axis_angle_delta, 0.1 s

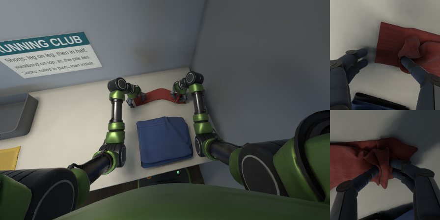R 589 -155 820, 0 0 -100, -44 -90 0, 22, tips 0 -20 145, 12 19 146, -12 20 146. L 588 126 820, 0 -1 -100, 44 -90 1, 65, tips 0 41 146, 12 -41 146, -12 -41 147. Base. Camera 99 -7 1566, 48 -5 -88, -11 -99 0

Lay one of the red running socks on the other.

right position: 0.0 0.0 0.1; gripper: 3.2; thumb: 0.0 -0.6 0.1; index: 0.0 0.4 0.1; middle: 0.0 0.3 0.1
left position: 0.2 -0.3 0.3; rotation: 0.86 0.48 -0.15 0.2; gripper: 6.6; thumb: 0.0 0.1 0.0; index: 0.0 0.0 0.0; middle: 0.0 0.0 0.0
base: 0.0 0.0 0.0
